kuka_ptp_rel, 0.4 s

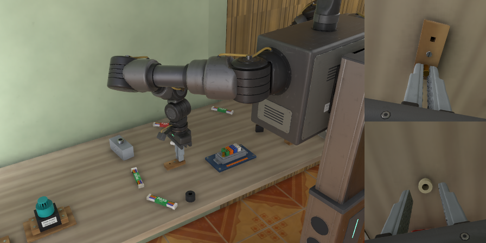R joints 90 37 -124 98 -57 -5 -113, 498 -303 48, 0 0 -100, 99 -11 0, 38. L joints 85 33 -122 113 -59 -16 71, 419 244 31, 0 0 -100, 99 -11 0, 8. Torso joints 775. Base. Camera -515 884 858, 70 -50 -51, -59 -81 -3

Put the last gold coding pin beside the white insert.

R: PTP_REL {A1 -0.02, A2 0.06, A3 -0.01, A4 0.04, A5 0.04, A6 -0.05, A7 -0.03}
L: PTP_REL {A1 3.39, A2 -0.08, A3 1.23, A4 4.15, A5 -2.89, A6 1.73, A7 4.28}
L: GRIP(0.0)
